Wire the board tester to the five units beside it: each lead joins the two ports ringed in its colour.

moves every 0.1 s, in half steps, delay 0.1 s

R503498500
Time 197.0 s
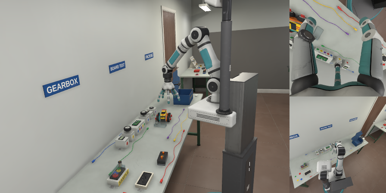C516 R539628673500600500432500426158t500410647i585472647m553573647r447573647l415472647e590502612

B501497502
B503490506
B505481511
B508471516
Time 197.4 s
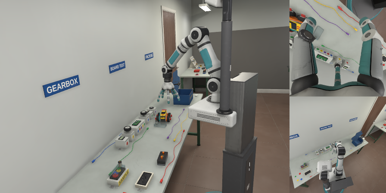C516 R539628675500600500434500425158t500410647i585472647m553573647r447573647l415472647e591502616

B510462521
B512454526
B515448530
B517443533
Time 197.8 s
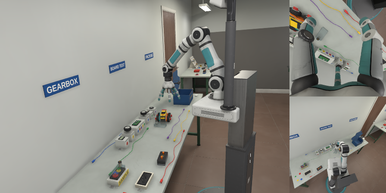C516 R541628687500600500440500420158t500410647i585472647m553573647r447573647l415472647e597502631

B518439535
B518437536
B518437537
B518437537
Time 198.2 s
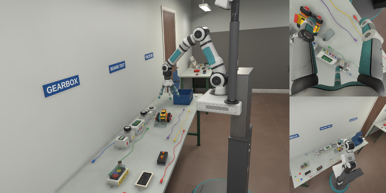C516 R541628703500600500449500414158t500410647i585472647m553573647r447573647l415472647e603502654

B517439535
B516443533
B515448530
B513454527
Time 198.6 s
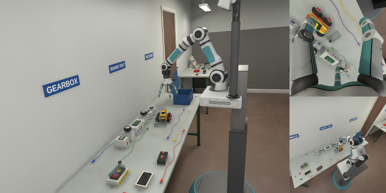C516 R540628719500600500458500409158t500410647i585472647m553573647r447573647l415472647e607502676

B511462522
B508470517
B506479512
B503489507
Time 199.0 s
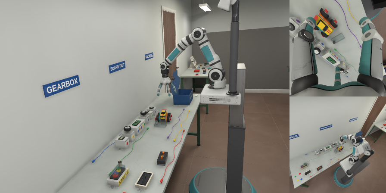C516 R538628727500600500463500407158t500410647i585472647m553573647r447573647l415472647e608502688

hold
hold
hold
hold
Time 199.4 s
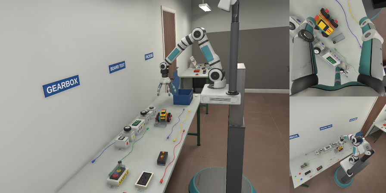C516 R538628726500600500464500407158t500410647i585472647m553573647r447573647l415472647e608502688

hold
hold
hold
hold
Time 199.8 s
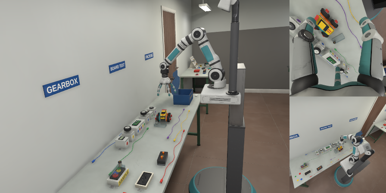C516 R538628727500600500464500407158t500410647i585472647m553573647r447573647l415472647e608502688

R501504502500504500500t500503500i497501500m498498500r502498500l503501500
R501510504500512500500t500506500i494502500m496495500r504495500l506502500
R500516510500520500500t500509500i491503500m495493500r505493500l509503500
R500520513500526500500t500507501i496502501m497496501r503496501l504502501
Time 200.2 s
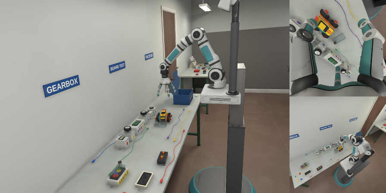C516 R538631728500600500456500410151t500417647i579474647m549567647r451567647l421474647e606503689

R500522513500532500500t500517503i475508504m485479504r515479504l525508504
R499522511501536502500t500498499i499500499m500499499r500499499l501500499
R499522511501536502500t500497498i501499498m501501498r499501498l499499498
R499520511500536500500t500497499i503499498m501502498r499502498l497499498
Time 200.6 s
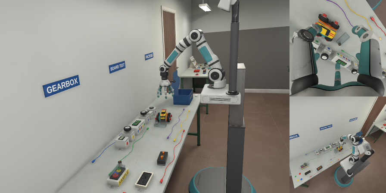C516 R537636730500600500434500425137t500421647i571477648m544561648r456561648l429477648e602505692

R499518511500536500500t500520502i474509500m483477500r517477500l526509500
R499520508500536500500t500501499i503499499m501502499r499502499l497499499
R499518508500536500500t500495498
R499516508500536500500t500490498i515495498l485495498
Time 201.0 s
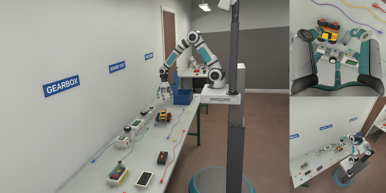C516 R536641732501600500416501446128t500426647i568478648m541557648r459557648l432478648e599507695

R500516510501536502500
R500516510501536502500
R501516507498536501500m501501500r499501500
R501514507498536501500
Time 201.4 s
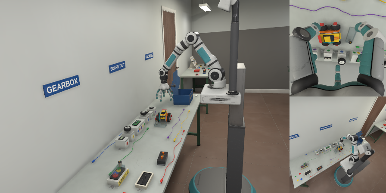C516 R536644734500600500404500472139t500422647i574476647m545563647r455563647l426476647e597509697

R499514508500536500500
R499516508500536500500
R499516508500536500500
R499514508500536500500
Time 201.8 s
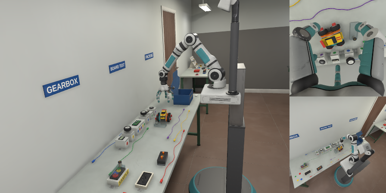C516 R535648736500600500400500500140t500422646i574476647m546563647r454563647l426476647e594511699

R501514507500536500500
R501514507501536502500
R501514507501536502500
R501514507500536500500
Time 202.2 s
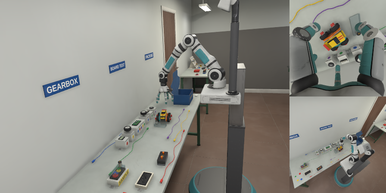C516 R535652738500600500404500528140t500422646i574476647m546563647r454563647l426476647e592513701

R499514508500536500500
R499514508500536500500
R501514507500536500500
R501514507500536500500
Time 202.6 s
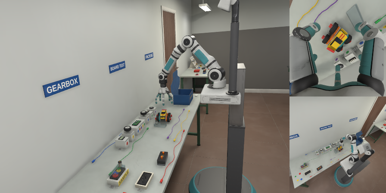C516 R534655739500600500416500554140t500422646i574476647m546563647r454563647l426476647e590516703

R499514508500536500500
R499516508500538500500
R499516508501538502500
R499516508501536502500
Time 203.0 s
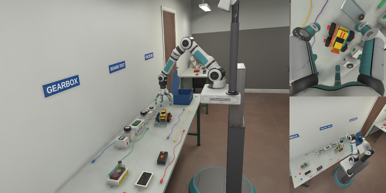C516 R533659741500600500435500576140t500422646i574476647m546563647r454563647l426476647e588518705

R501516507500536500500
R501516507500536500500
R499516508500536500500
R499516508500536500500
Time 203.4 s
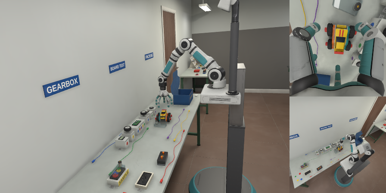C516 R533663743500600500459500591140t500422646i574476647m546563647r454563647l426476647e586521707

R499516508500536500500
R499518508501536502500
R498520510501536502500
R499520511500536500500
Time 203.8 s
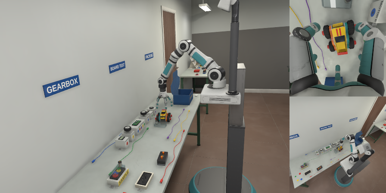C516 R532668745500600500486500599140t500422646i574476647m546563647r454563647l426476647e584525709

R499522511500536500500
R499522511500534500500
R499522511500528500500
R499518508501524502500
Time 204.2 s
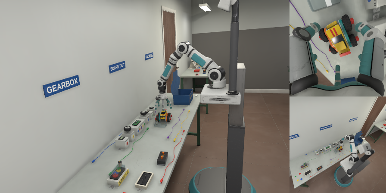C516 R531673748501600500512500599140t500422646i574476647m546563647r454563647l426476647e581529712

R501514507501518502500
R499508506500510500500
R500504503500504500500
hold
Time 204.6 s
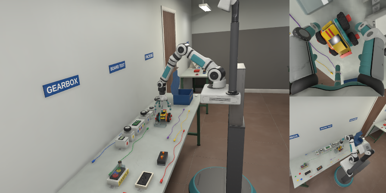C516 R531675749500600500521500598140t500422646i574476647m546563647r454563647l426476647e580531713

hold
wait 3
R504496499
hold
hold
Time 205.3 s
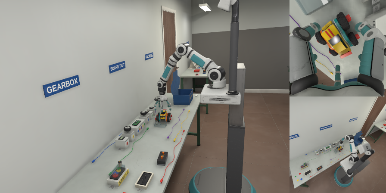C516 R531675749500600500521500598140t500422646i574476647m546563647r454563647l426476647e581531713

hold
R500510500
R500522500
R500534500
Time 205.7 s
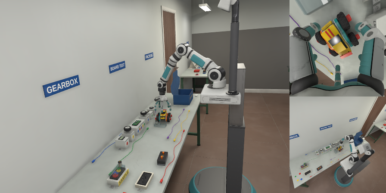C516 R531678749500600500521500598140t500422646i574476647m546563647r454563647l426476647e579533714

R500542500
R500540500
R503532500
R503522500
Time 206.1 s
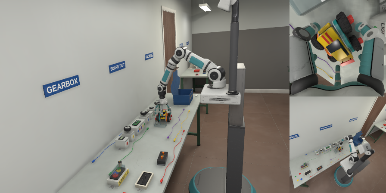C516 R531687749501600500521500598140t500422646i574476647m546563647r454563647l426476647e576539716

R503516500
hold
R502502499
hold
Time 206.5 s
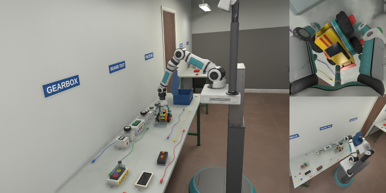C516 R531689749500600500521500598140t500422646i574476647m546563647r454563647l426476647e575540717

hold
R503498500498502501500t500503500i499501500m499498500r501498500l501501500
Rt500506500i495502500m497496500r503496500l505502500
Rt500509500i492503500m495493500r505493500l508503500
Rt500510500i490503500m494492500r506492500l510503500
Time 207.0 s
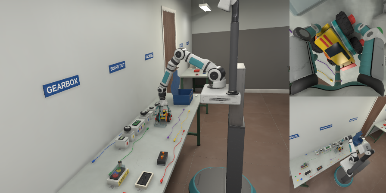C516 R531689749500600500522500598130t500428646i569478647m543559647r457559647l431478647e576540717

Ri490503500m494491500r506491500l510503500
Rt500505500i489503500m493490500r507491500l511503500
R502498499t500493500i489503500m493490500r507490500l511503500
Ri489504500m493490500r507490500l511504500
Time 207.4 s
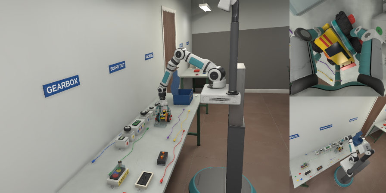C516 R531689749500600500522500598113t500432647i556481647m537552646r464550646l444481647e576540717

Ri489504500m493490500r506491500l511504500
Ri489504500m493490500r500501500l511504500
Rt500499500i489503500m493490500l511504500
Ri489503500m493491500l499500500
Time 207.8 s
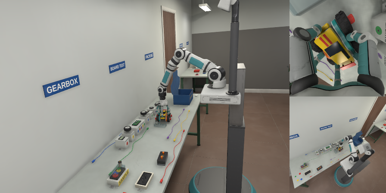C516 R531689749500600500522500598108t500426647i546486647m532543646r465547646l453485647e576540717

Rt500512501i493501499m497496500r505494500l507501499
Rt500524499i480506493m488484495r515480496l523506493
Rt500533496i467510485m480474489r524469490l537510486
Rt500531495i462511482m477471486r525470488l540511483
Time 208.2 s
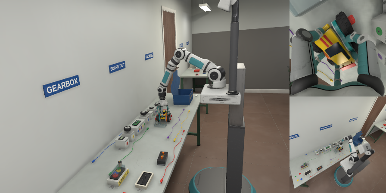C516 R531689749500600500522500597093t500436647i544488646m530539646r467539646l453488646e576540717

Rr524476489l540509483
Ri461508482l540507483
Rm477474488r524477489
R501494502l540506483
R501484502i461507482r525478489
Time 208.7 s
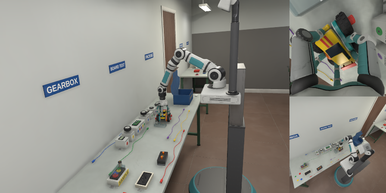C516 R531688749500600500522500598091t500437646i544489646m530537645r468538646l454489646e576540716

R501468504
R502450509t500527496i460506482m476477488r526480490l541504483
R504434527
R510434549i460505482m475478488r526481490l541502483
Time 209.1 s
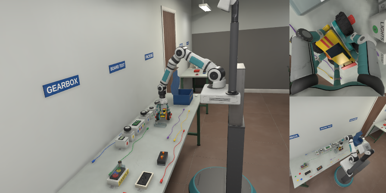C516 R531681750500600500522500598089t500438646i544489646m530535645r468537646l454489646e579534716

R513454575
R516480588i460504481m474478488r527482489l541501482
R515492594
R515494594m473479488r528483489l542500482
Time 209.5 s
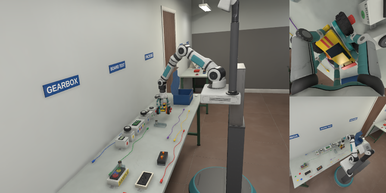C516 R534674767500600499522501598089t500438646i544489646m530535645r469537646l454489646e584536723

R517494593
R517496593i460503482r529483490l542499483
R515494594
R515494594i460502482m472480489r530484490
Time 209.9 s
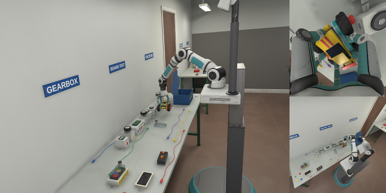C516 R537674788500600499522501598089t500438646i544489646m530535645r469537646l454489646e587545732

R517494593
R515498591m471481488r530485490l542498482
R513512585
R511530574i459501482r531486490l542497482
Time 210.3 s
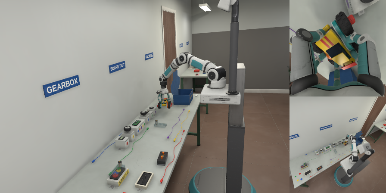C516 R540675809500600499522501598089t500438646i544489646m530535645r469537646l454489646e590559741

R510542546
R504544517t500528495i459500482m470482488r532487489l542496482
R501534502
R499522498
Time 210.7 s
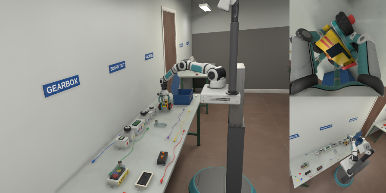C516 R541685818500600499522501598089t500438646i544488647m530535645r469537646l454489646e590572745

R500512497i459499482m469483488r533488490l543495482
R500506497
R502502499m468484488r533489489l543494481
hold
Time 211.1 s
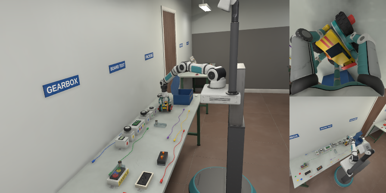C516 R541688818500600500522500598089t500438646i544488647m530535645r469537646l454488646e590574745

R500502497500500500500i459499482r534490489
hold
R500500497
R502504499t500522498i466502487m475485492r526491493l536497487
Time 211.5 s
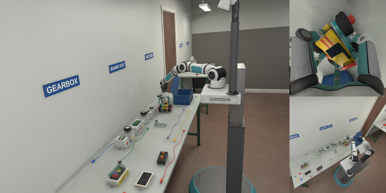C516 R541688818500600500522500598089t500438646i544488647m530535645r469537646l454488646e590574745

Rt500507500i489500498m492495499r507496499l512500498
Rt500499500i501500500m500500501r500501500l500500501
Rm500501500r500501500l500499500
Rl500500499
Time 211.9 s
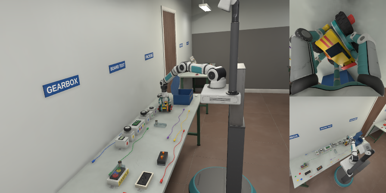C516 R541688818500600500522500598092t500435646i546488647m531535645r467537646l452488647e590574745

Rt500501500i500500499m500502500r501502500l500500499
Rt500499500i502499500m501504500r500504500l498499500
Rt500495500i508497500m504510501r497510501l493496500
Rt500491500i514494500m508519501r493518501l486493500
